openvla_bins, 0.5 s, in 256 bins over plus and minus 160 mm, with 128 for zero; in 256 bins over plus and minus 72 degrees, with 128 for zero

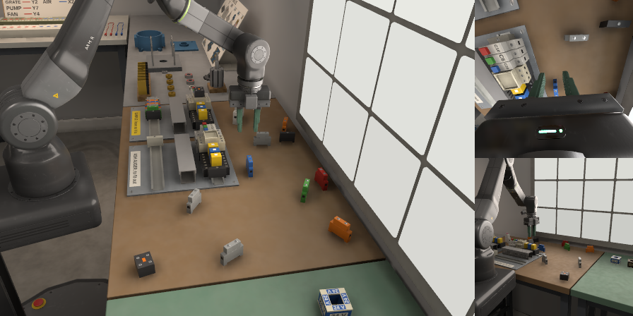R 30 -90 1154, -3 85 53, 99 -2 10, 35. Base. Camera 1494, 3 -84 -54

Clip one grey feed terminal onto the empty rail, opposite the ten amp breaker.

165 123 180 128 133 130 116 128 128 128
